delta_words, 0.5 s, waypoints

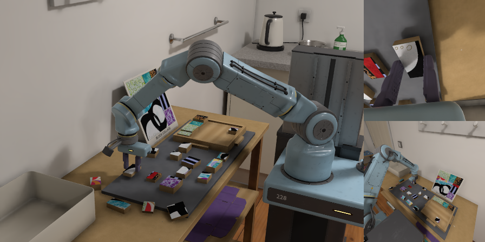R -162 714 1362, -1 100 -1, -92 0 40, 32. Camera 757, 1 37 93, 100 -3 0

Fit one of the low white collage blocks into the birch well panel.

R right 68 up 40 away 46 ccw 21 close 10
